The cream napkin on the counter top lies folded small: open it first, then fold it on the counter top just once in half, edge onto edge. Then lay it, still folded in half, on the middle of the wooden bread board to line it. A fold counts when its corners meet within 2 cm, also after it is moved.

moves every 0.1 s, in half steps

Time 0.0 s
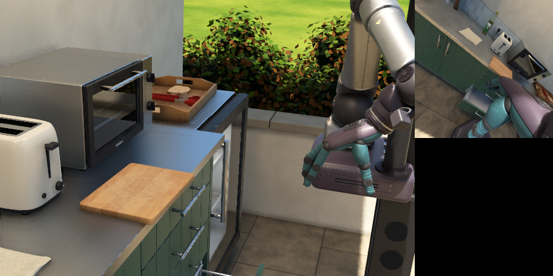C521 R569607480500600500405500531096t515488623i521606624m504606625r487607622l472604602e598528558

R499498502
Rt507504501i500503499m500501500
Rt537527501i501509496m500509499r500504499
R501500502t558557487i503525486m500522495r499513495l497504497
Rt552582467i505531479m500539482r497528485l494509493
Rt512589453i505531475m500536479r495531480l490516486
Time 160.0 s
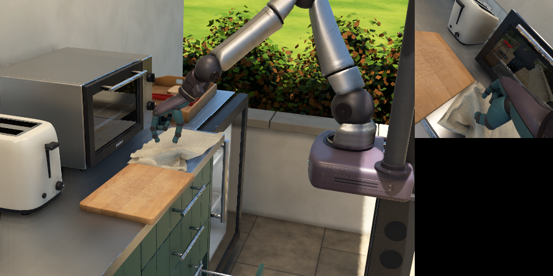C521 R478634609498600500400498497021t515522624i515572625m507544574r490540566l478539560e573529630

hold
hold
R502500499
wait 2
R505504497500484500500t500503500i500498500l501500499
R509508492500468500500t501510498i501491498m500500498r500500498l501501498
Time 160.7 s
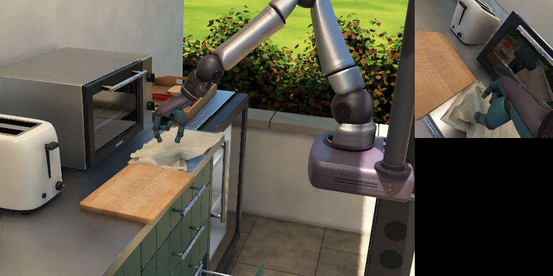C521 R479634609499600500400499496021t515522624i515572625m507544574r490540566l478539560e575529631

R513512491498456499500t500504499i500496499m499500500r501500500l500500499
R514512489498450501500t500510498i501490498m500500498r500501498l500500498
R514512487498450501500t499496501i499504501m500500501r500500501l500500501
R512512487499450502500
R512512487499450502500
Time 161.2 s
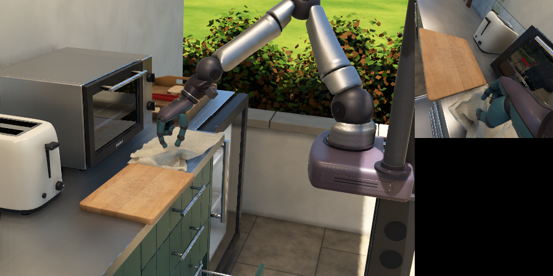C521 R481637606499600499407499463014t515527624i515568625m506544574r490540565l479539559e575541652

R512512487499450502500
R514512487498450501500
R514512487498450501500e491602574
R512512487499450502500e488600563
R513512485499450502500
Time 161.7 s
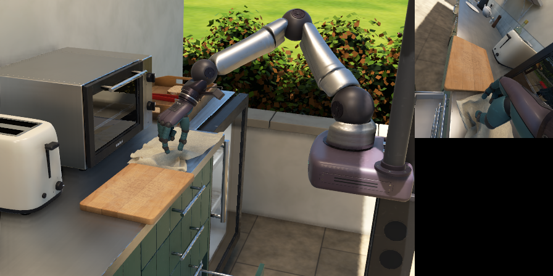C521 R483640603499600498426498433017t515524624i515570625m506544574r490540566l479539560e574560668

R512512487500452500500
R515512486500450500500
R513512485500450500500
R513512485500452500500
R509510490498466499500
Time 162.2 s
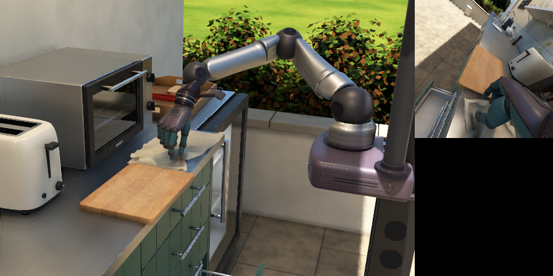C521 R486643601499600498453498412017t515524624i515570625m506544574r490540566l479539560e570576674

hold
hold
hold
hold
R500512500499500502500
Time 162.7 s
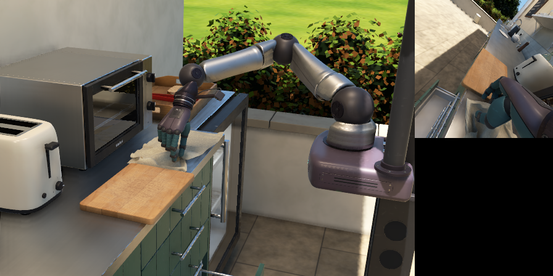C521 R486643600499600497460497408017t515524624i515570625m506544574r490540566l479539560e568579674

R498526499
R498534499498500501500
R498534499498500501500e493528504
R500528500e496526505
R500522500
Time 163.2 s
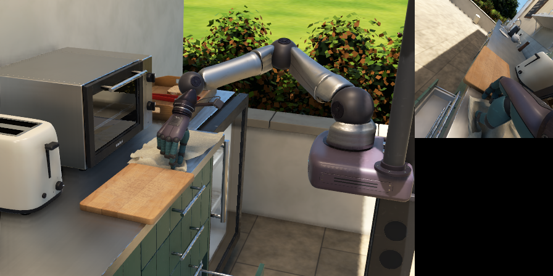C521 R485650600498600495460495408017t515524624i515570625m506544574r490540566l479539560e567583675

R502514499
R502506499
hold
hold
R501498502t500505500i500496500
R503498503
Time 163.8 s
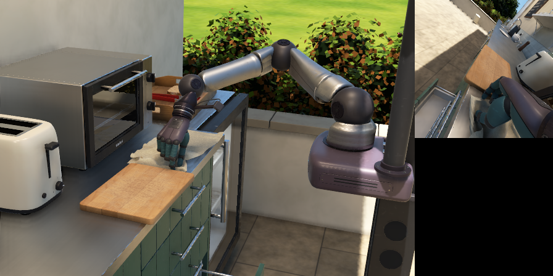C521 R485651600498600496460495408017t515525624i515569625m506544574r490540566l479539560e567584675

R503498505t500505500
R505498506t500504500i500496500
R505498506t500504500i500496500
R505500506i500496500
R505500506t500504500i500496500
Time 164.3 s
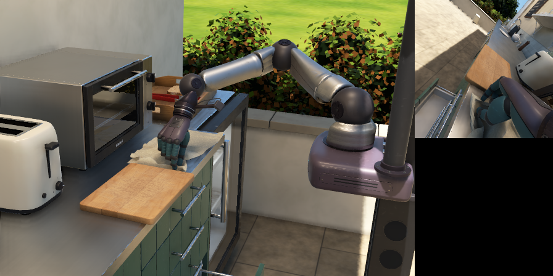C521 R486651601498600495460495408006t515532624i515563625m506544574r490540566l479539560e568584676

Rt500504500i500496500
R505498506t500504500i500496500
Rt500504500i501496500
R505496506t500504500i501496500
Rt500504500i501496500
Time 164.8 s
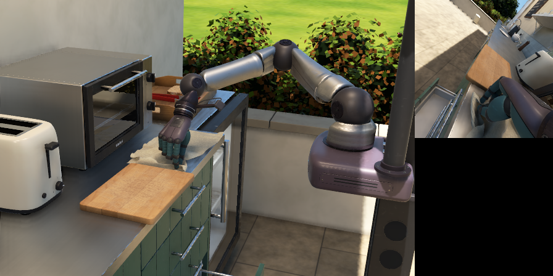C521 R486651602498600495460495408000t515538624i516557625m506544574r490540566l479539560e569584676

R503496503t500504500i500496500
Rt500504500i500495500
Rt500505500i500495500
R502498501t500506500i501494499
Ri501493498
